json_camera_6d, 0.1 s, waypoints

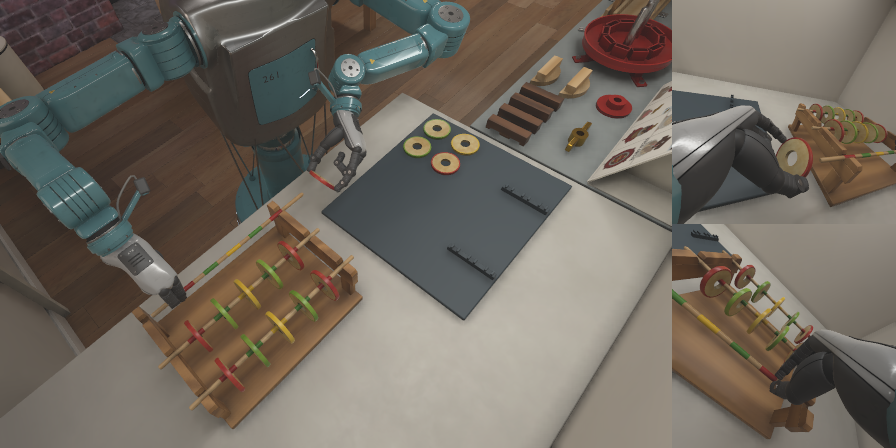R -273 120 708, 7 56 83, 71 56 -43, 0, tips 15 36 124, 17 54 125, 6 45 66. L -18 -96 834, -56 82 12, -72 -55 42, 41, tips 15 -7 125, 16 -83 126, 7 -44 67. Base. Camera 742, -7 -56 -83
{"right": {"position": [-0.273, 0.120, 0.708], "rotation": [0.701, -0.617, 0.356, 0.709, 0.556, -0.434], "gripper": 0.000, "thumb": [0.015, 0.036, 0.124], "index": [0.017, 0.054, 0.125], "middle": [0.006, 0.045, 0.066]}, "left": {"position": [-0.018, -0.096, 0.834], "rotation": [-0.407, -0.146, -0.902, -0.721, -0.554, 0.415], "gripper": 0.041, "thumb": [0.015, -0.007, 0.125], "index": [0.016, -0.083, 0.126], "middle": [0.007, -0.044, 0.067]}, "base": [0.000, 0.000, 0.000]}

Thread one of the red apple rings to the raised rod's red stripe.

{"right": {"position": [-0.273, 0.121, 0.708], "rotation": [0.701, -0.618, 0.356, 0.709, 0.555, -0.434], "gripper": 0.000, "thumb": [0.016, 0.040, 0.123], "index": [0.017, 0.050, 0.124], "middle": [0.006, 0.045, 0.066]}, "left": {"position": [-0.045, -0.080, 0.829], "rotation": [-0.341, -0.266, -0.902, -0.706, -0.560, 0.433], "gripper": 0.026, "thumb": [0.015, -0.012, 0.125], "index": [0.016, -0.078, 0.125], "middle": [0.007, -0.044, 0.067]}, "base": [-0.001, 0.000, 0.000]}
